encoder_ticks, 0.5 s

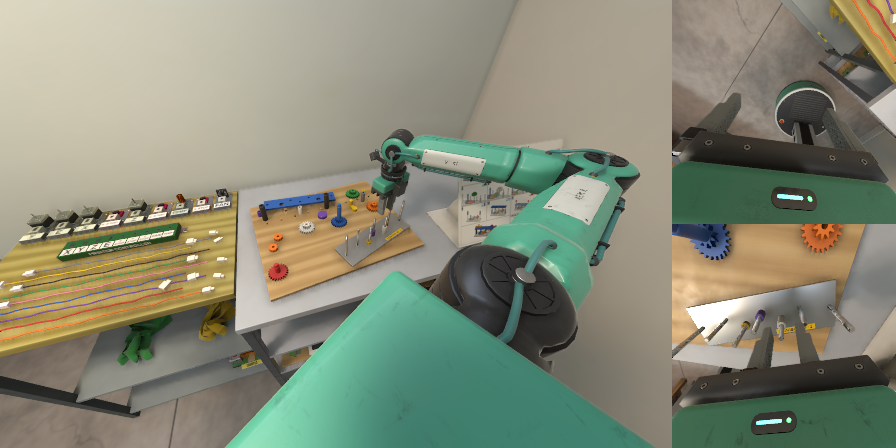R joints 93 100 -96 115 -92 87 22, 383 -569 118, 0 0 -100, -12 -99 0, 30. L joints 110 57 -96 109 104 -97 52, 533 299 268, 0 0 -100, 0 -100 0, 110. Torso joints 639. Base. Head -46 44. Camera 109 -59 585, 50 -52 -69, -72 -70 0
3106,3187,954,3360,1004,3041,2301,30,3299,2700,958,3286,3229,945,2637,110,639,0,0,2048,1528,2548

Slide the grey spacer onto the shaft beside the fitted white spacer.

3079,3032,979,3110,1021,3031,2205,30,3300,2700,958,3287,3229,945,2638,110,639,0,0,2048,1529,2548
